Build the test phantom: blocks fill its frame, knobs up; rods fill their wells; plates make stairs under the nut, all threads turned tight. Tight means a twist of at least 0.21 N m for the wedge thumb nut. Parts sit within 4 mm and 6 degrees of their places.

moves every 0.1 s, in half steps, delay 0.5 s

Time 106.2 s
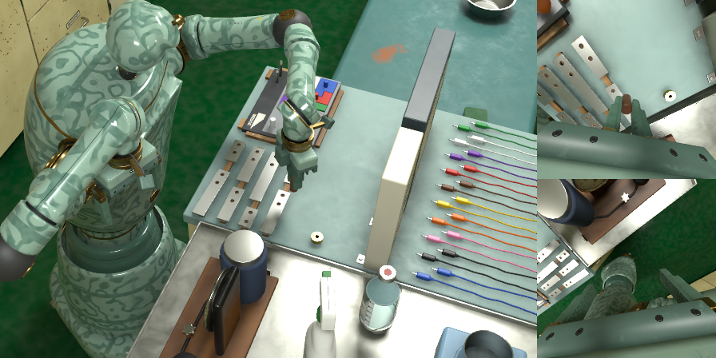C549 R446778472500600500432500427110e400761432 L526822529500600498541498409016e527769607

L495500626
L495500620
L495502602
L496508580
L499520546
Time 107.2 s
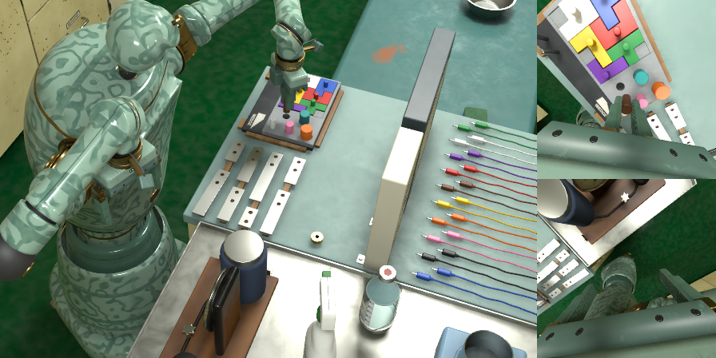C549 R446777472500600500432500427110e400761432 L524823590500600499541499409016e512777663

hold
hold
hold
hold
hold
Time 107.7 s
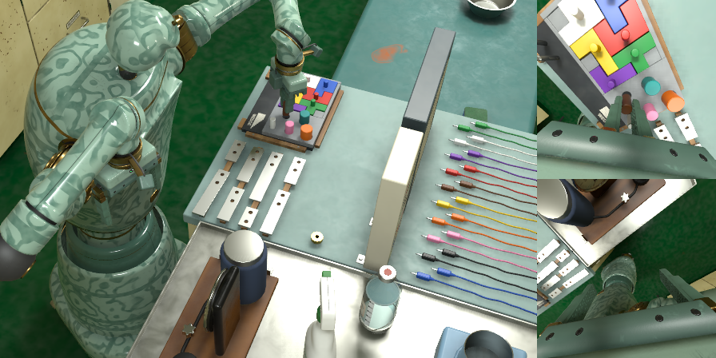C549 R446778472500600500432500427110e400761432 L524829592500600499541500409016e512779664

L500502500500502500500
L500504500
L500506500
L500508500
L500510500
L498512500
L498512500
L500512500
L500510500
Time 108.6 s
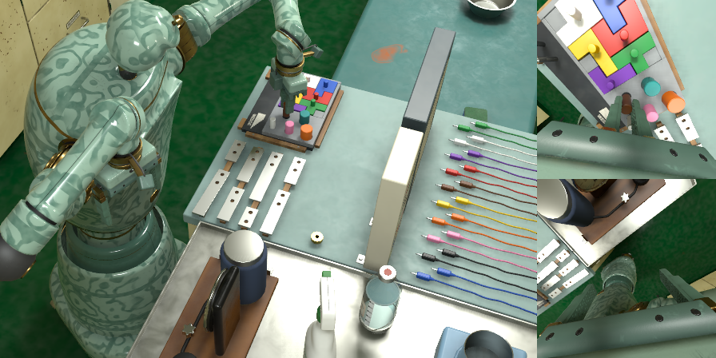C549 R446778472500600500432500427110e400761432 L524830592500600499540500408016e512780664

L498506502
hold
hold
L500500500
hold
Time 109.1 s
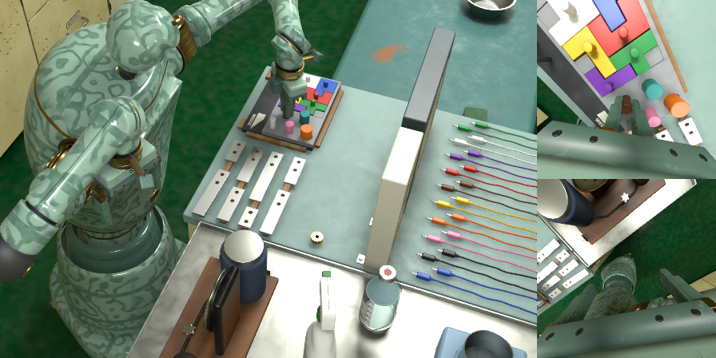C549 R446778472500600500432500427110e400761432 L525833591500600499540500408016e513781664

L500500500500500500510
L500500500500500500509
hold
hold
hold
L498492500
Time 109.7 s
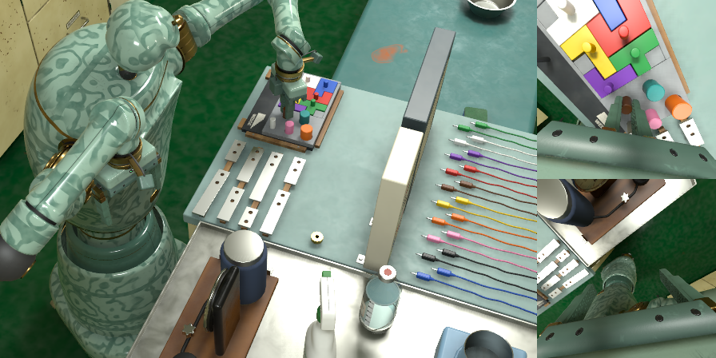C549 R446778472500600500432500427110e400761432 L524834592500600499540500408026e513781664

L498482500
L498470500
L498464496500498500514
L495474482500488500500
L491488461500474500500
L481496430500456500500
L475500404500442500500
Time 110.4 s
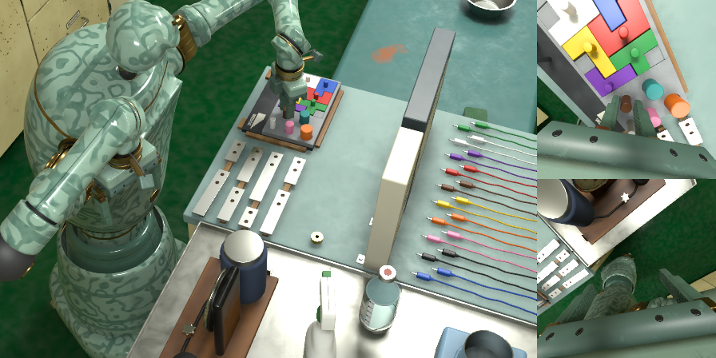C549 R446778472500600500432500427110e400761432 L524831592500600500540500408025e512780663

L474506390500436500500
L474512390500434500500
L475526404498442500500
L481538428498456498500
L489534459498474498500
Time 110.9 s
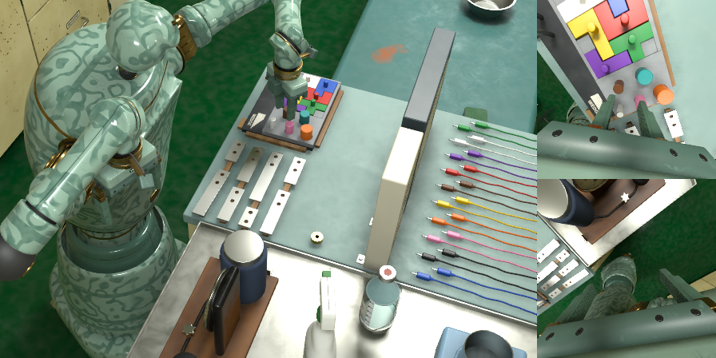C549 R446778472500600500432500427110e400760432 L521827580500600500562500421039e521777650

L495522482498490500500
L498510496
hold
hold
hold
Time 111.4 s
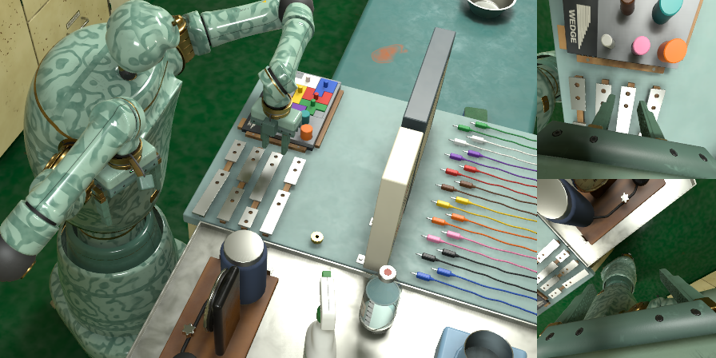C549 R446778472500600500432500427110e400760432 L515833556500600501592501461039e529781626

L500498500500498500500
hold
hold
hold
L500506500
L500512500
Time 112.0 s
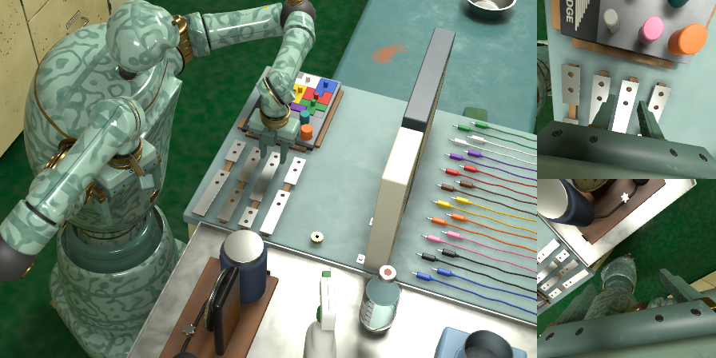C549 R446778472500600500432500427110e400761432 L515835554499600500593500463039e529782626

L500514500500498500500
L498514500
L498514500
L500510502
L500504502
L500500500498500500461
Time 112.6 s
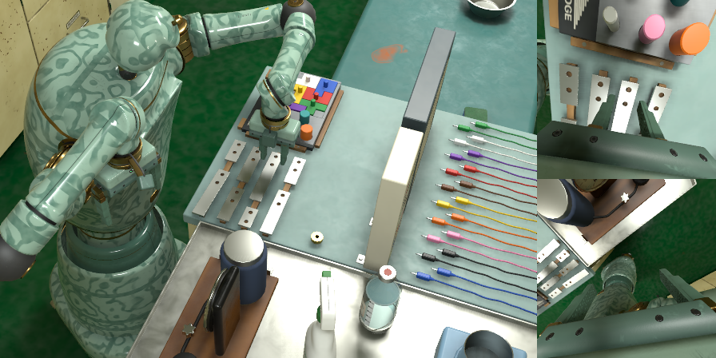C549 R446778472500600500432500427110e400761432 L515837554499600500593501464039e530783626

hold
hold
hold
L498496502
L498490502
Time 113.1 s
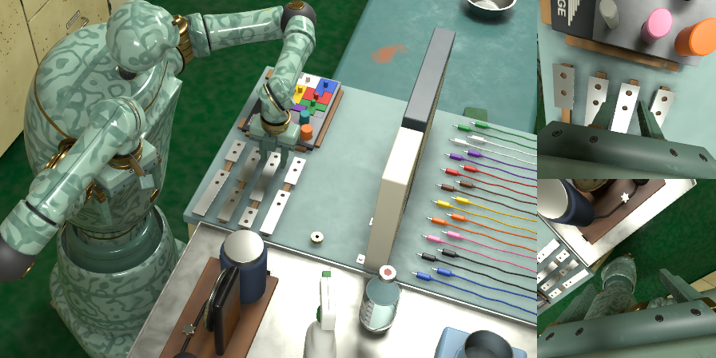C549 R446778472500600500432500427110e400761432 L515840554499600500593501465039e530785626

L498478500
L500456500
L500434500
L498426500
L498436502
L500458504
